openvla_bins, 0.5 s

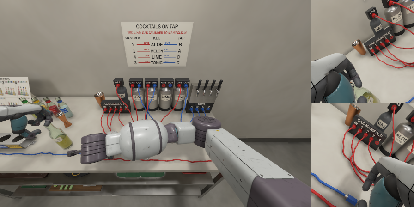R -225 257 576, 0 80 60, -1 -60 80, 11, tips 24 36 134, 26 81 135, 9 54 93. L -505 116 466, 0 80 60, 0 60 -80, 12, tips 24 -35 134, 26 -81 136, 9 -54 93. Base. Head 0 38. Camera 607, 0 -79 -61

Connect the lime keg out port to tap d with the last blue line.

118 146 143 128 130 132 30 128 126 128 128 130 128 128 128 128 128 128 128 128 128 128 25 128 128 128 128 128 128 128 128 128 128 128 128 128 128
